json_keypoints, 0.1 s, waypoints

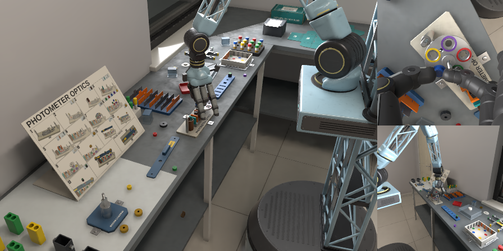R 570 -22 53, -3 -1 -100, -64 77 1, 9, tips 0 -18 158, 30 101 174, 0 14 160, -30 101 174. Base. Camera 255 1297 888, 22 -79 -58, -97 -25 -1
{"arm": {"points": [573.1, -20.6, 172.6, 578.8, -33.4, 52.6, 560.3, -11.0, 52.8], "thumb": [0.0, -18.3, 158.1], "index": [30.3, 101.4, 174.0], "middle": [0.0, 14.1, 160.1], "ring": [-30.3, 101.4, 174.0]}, "base": [0.0, 0.0, 0.000]}

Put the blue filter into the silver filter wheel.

{"arm": {"points": [573.2, -20.4, 173.0, 580.9, -35.5, 52.9, 558.4, -8.4, 53.2], "thumb": [0.0, -20.5, 158.1], "index": [30.3, 113.4, 166.0], "middle": [0.0, 17.9, 160.1], "ring": [-30.3, 113.4, 166.0]}, "base": [1.0, 0.0, -0.001]}
